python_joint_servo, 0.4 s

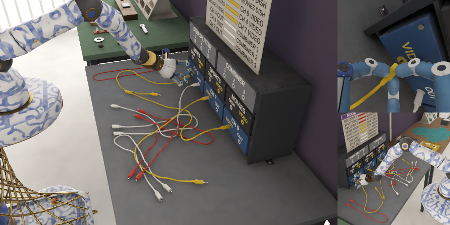R joints -4 64 15 87 32 -34 26, 767 126 862, 84 -1 -54, 27 -86 43, 11, tips 0 -15 132, 11 5 131, -12 6 132. Torso joints 572. Base. Camera 317 -1067 1628, 23 76 -60, 96 -29 -1
arm.servo_j([-0.070, 1.110, 0.265, 1.517, 0.553, -0.585, 0.460])
arm.gripper.move(0.011)
arm.move_thumb(0.000, -0.015, 0.132)
arm.move_index(0.011, 0.005, 0.131)
arm.move_middle(-0.012, 0.006, 0.132)
torso.move(0.572)
base.move(0.000, 0.000, 0.000)

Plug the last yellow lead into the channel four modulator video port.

arm.servo_j([-0.048, 1.175, 0.305, 1.557, 0.354, -0.854, 0.596])
arm.gripper.move(0.000)
arm.move_thumb(0.000, -0.008, 0.128)
arm.move_index(0.004, 0.003, 0.126)
arm.move_middle(-0.005, -0.001, 0.126)
